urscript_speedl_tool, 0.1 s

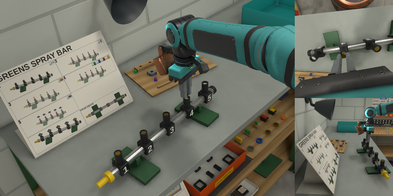R 61 652 855, 0 100 0, -65 0 -76, 15. Base. Camera 782, -6 61 79, 99 10 0

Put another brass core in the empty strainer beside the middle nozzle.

speedl(in_tool([0.001, 0.006, 0.000, 0.00, 0.00, 0.00]), a=5)
rq_move(225)
set_base([0.000, 0.000, 0.00])
